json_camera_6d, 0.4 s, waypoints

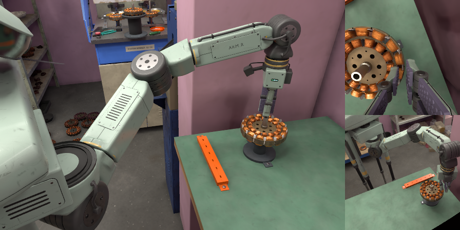R 295 -17 814, 2 84 54, 26 -53 81, 12. Camera 557, -3 -84 -54
{"arm": {"position": [0.295, -0.017, 0.814], "rotation": [-0.966, -0.121, 0.230, 0.258, -0.530, 0.808], "gripper": 0.012}}

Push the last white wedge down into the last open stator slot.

{"arm": {"position": [0.285, -0.038, 0.799], "rotation": [-0.966, -0.120, 0.230, 0.258, -0.529, 0.809], "gripper": 0.052}}
